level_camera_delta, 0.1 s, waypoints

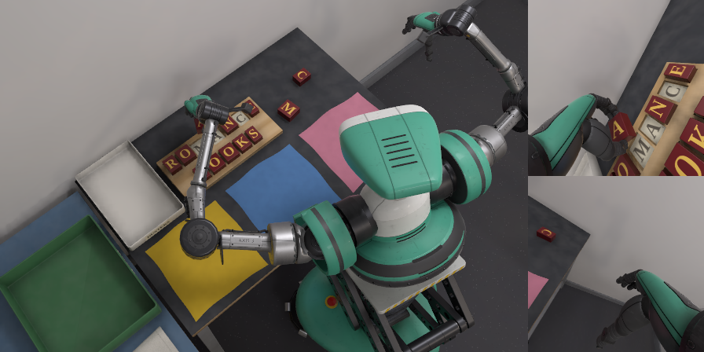R 406 1340 1077, 0 100 0, -47 0 88, 96, tips 15 -12 123, 21 106 124, 4 106 125, -13 107 122, -28 104 102. L -235 1424 873, -23 97 -6, 29 0 -96, 45, tips 14 -18 124, 23 -78 125, 6 -78 125, -10 -43 56, -22 -42 51. Base. Camera 1520, -3 90 44, 100 4 0

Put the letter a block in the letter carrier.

R500500500 L517503498500476500485t501483497i499509499m500508498r500501501l501502501 B500500500
